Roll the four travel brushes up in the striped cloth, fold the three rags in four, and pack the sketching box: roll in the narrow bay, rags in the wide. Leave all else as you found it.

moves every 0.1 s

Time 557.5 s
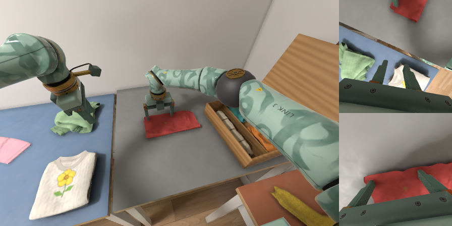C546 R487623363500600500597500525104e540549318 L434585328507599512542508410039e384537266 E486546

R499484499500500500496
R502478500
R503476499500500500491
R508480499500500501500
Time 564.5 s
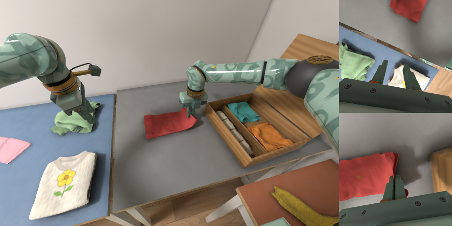C546 R523617359495600499597505524003e581542317 L434584328507599512542508410039e384537266 E486546

R488480496501499497500 L489494483499495500500
R484476495501500496500 L485492479499494499500
R484480495501500496500 L485493479499494499500
R483484496501500496500 L487494481499494500500
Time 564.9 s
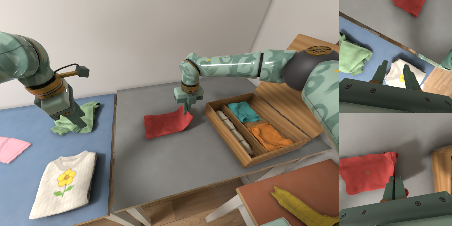C546 R517609358500600500597500525003e577537319 L429582321507599511548507413039e379535259 E486546

R482487495501500495500 L487494481499494500500
R481489495501500495500 L486493481499494500500
R480490494501500494500 L486494481499494500500
R480492495502500494500 L487495482499495500500
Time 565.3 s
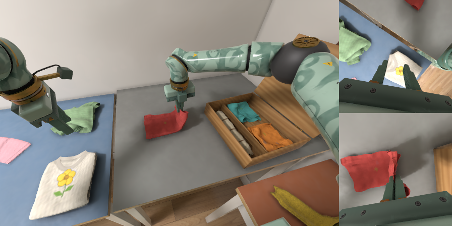C546 R510604356507600501597493525003e567533320 L423580313506599511556506417039e374533251 E486546

R480495494502500494500 L487495483499495499500
R480499494502500494500 L487495483498495499500
R479500494502500494500 L487495483499495500500
R478502494502500494500 L487496483499495500500
